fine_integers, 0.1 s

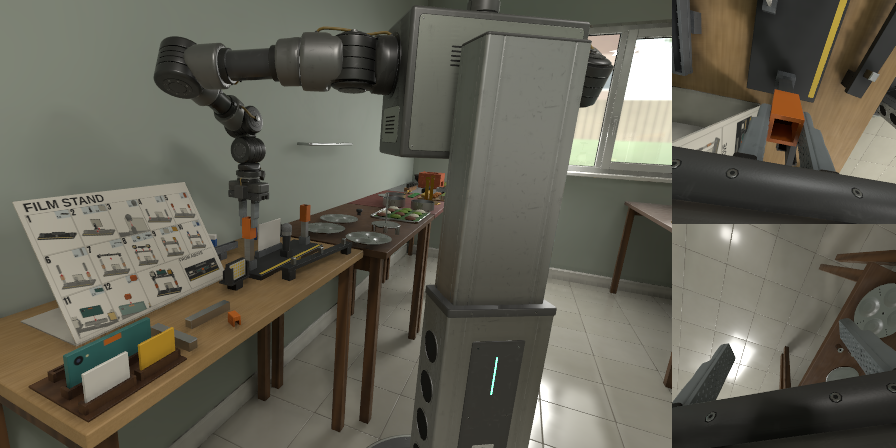R 544 -250 369, 0 0 -100, 0 100 0, 110. L 333 500 157, 0 0 -100, -55 -84 0, 28. Camera -754 396 417, 96 -14 -23, -13 -99 4
54354,-24981,36927,4,-31409,0,11000,33312,50008,15718,-30074,8999,-21,2788

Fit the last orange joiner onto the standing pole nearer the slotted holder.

54360,-24997,36918,-1,-31408,-1,11000,33324,50020,15199,-30072,8994,-40,85
